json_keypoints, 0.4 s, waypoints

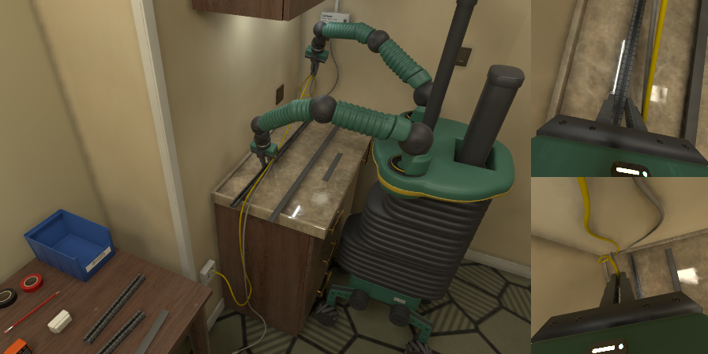R 647 -495 303, 15 -31 -94, -99 -2 -15, 6. L 635 110 72, 1 -33 -94, -100 2 -2, 24. Base. Camera 77 1329 999, 34 -73 -60, -90 -43 1
{"right": {"points": [629.0, -457.4, 415.1, 659.5, -494.8, 304.5, 633.6, -495.2, 300.6]}, "left": {"points": [633.6, 149.8, 185.7, 612.7, 110.8, 72.0, 656.8, 110.1, 72.7]}, "base": [0.0, 0.0, 0.000]}

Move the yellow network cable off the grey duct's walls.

{"right": {"points": [628.7, -458.6, 414.9, 655.9, -497.3, 304.2, 636.1, -497.6, 301.2]}, "left": {"points": [633.3, 149.7, 186.0, 617.2, 110.5, 72.4, 651.7, 109.9, 73.0]}, "base": [0.1, 0.2, 0.000]}
